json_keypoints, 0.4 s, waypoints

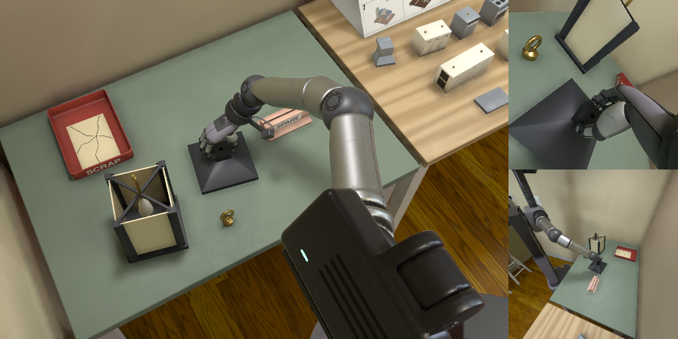R 384 -527 861, -1 0 -100, 87 50 -1, 36, tips 13 15 105, 18 63 106, 3 63 105, -10 63 102. Base. Camera 155 174 2002, 11 -50 -86, -98 -19 -1
{"arm": {"points": [385.4, -527.7, 980.8, 360.1, -541.2, 861.0, 408.7, -513.4, 860.7], "thumb": [13.0, 14.7, 104.6], "index": [17.8, 63.2, 105.5], "middle": [3.5, 63.5, 105.3], "ring": [-10.4, 63.0, 102.2]}, "base": [0.0, 0.0, 0.000]}

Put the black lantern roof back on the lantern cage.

{"arm": {"points": [386.3, -525.7, 1010.0, 368.1, -535.2, 890.1, 402.7, -515.5, 889.9], "thumb": [14.4, 44.1, 96.2], "index": [17.2, 45.2, 101.3], "middle": [3.3, 54.3, 103.1], "ring": [-10.4, 59.5, 101.5]}, "base": [-0.1, 0.0, 0.000]}
